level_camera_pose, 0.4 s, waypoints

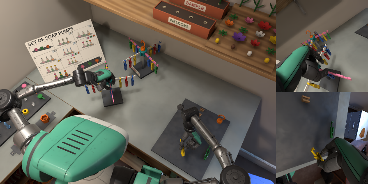R 221 1088 430, -45 76 -47, 85 53 4, 3, tips 15 34 124, 16 59 125, 7 45 63, -10 43 56, -22 41 51. L -146 957 722, 22 97 7, -60 19 -78, 9, tips 15 -30 124, 15 -65 126, 6 -44 74, -10 -41 65, -21 -39 59. Base. Camera 1181, 0 82 58, 100 0 0
R555772357455576453585553504003t500500500i500500500m500500500r500500500l500500500 L463739430522597507440519422009t500500500i500500500m500500500r500500500l500500500 B500500500

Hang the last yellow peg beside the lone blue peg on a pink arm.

R540768373448564443544577546000t501511497i502489496m500499500l501500500 L476739421534594499410532469009
